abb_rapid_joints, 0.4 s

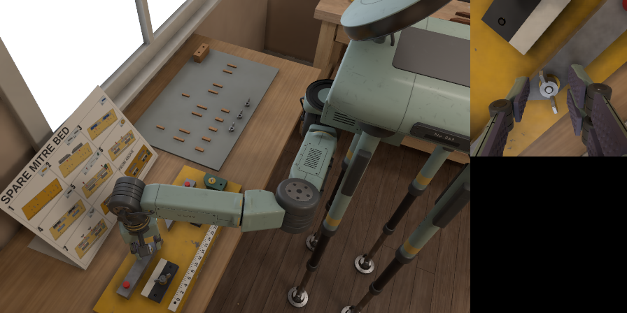R joints -99 103 88 80 77 94 -114, 537 497 66, 0 0 -100, 74 67 0, 39. Torso joints 596. Base. Camera 160 802 1007, 24 -57 -79, -92 -40 1
MoveAbsJ [-98.8,103.2,88.2,79.8,77.3,94.0,-114.1], vmax, fine, tool0;
g_MoveTo 38.7;
Set_torso [596.4];
Set_base [0.0,0.0,0.0];

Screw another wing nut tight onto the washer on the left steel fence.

MoveAbsJ [-98.7,103.1,88.0,79.7,77.5,94.1,-110.4], vmax, fine, tool0;
g_MoveTo 7.7;
Set_base [0.1,0.0,0.0];
